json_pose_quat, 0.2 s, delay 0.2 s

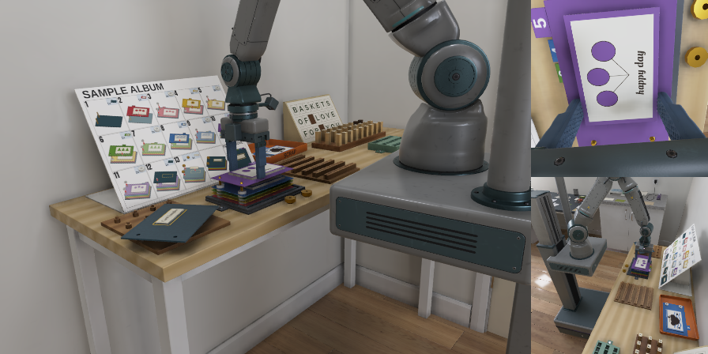R 464 84 68, -1 0 -100, -100 8 1, 79. Base. Camera -169 797 338, 60 -74 -29, -78 -62 -4
{"arm": {"position": [0.464, 0.084, 0.068], "rotation": [0.002, 0.680, -0.734, -0.003], "gripper": 0.079}, "base": [0.000, 0.000, 0.000]}

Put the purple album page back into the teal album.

{"arm": {"position": [0.464, 0.083, 0.058], "gripper": 0.069}}
